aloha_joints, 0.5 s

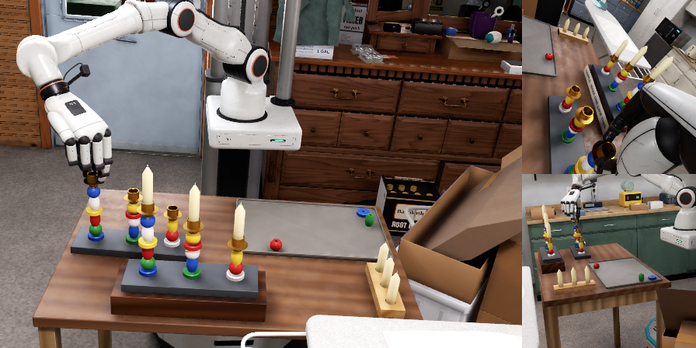R joints 48 54 48 8 101 -129, 625 -407 202, 0 6 -100, 71 70 4, 13, tips 20 43 176, 22 90 178, 10 64 99, -14 59 88, -31 58 80. Torso joints 536. Camera 1935 -220 874, -88 14 -45, 12 99 8
[0.831, 0.937, 0.842, 0.142, 1.766, -2.250, 0.09, 0.020, 0.043, 0.176, 0.022, 0.090, 0.178, 0.010, 0.064, 0.099, -0.014, 0.059, 0.088, -0.031, 0.058, 0.080, 0.536]

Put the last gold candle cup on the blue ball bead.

[0.831, 0.937, 0.842, 0.143, 1.766, -2.250, 0.00, 0.001, 0.053, 0.176, 0.040, 0.081, 0.178, 0.009, 0.064, 0.098, -0.014, 0.059, 0.088, -0.030, 0.058, 0.080, 0.536]
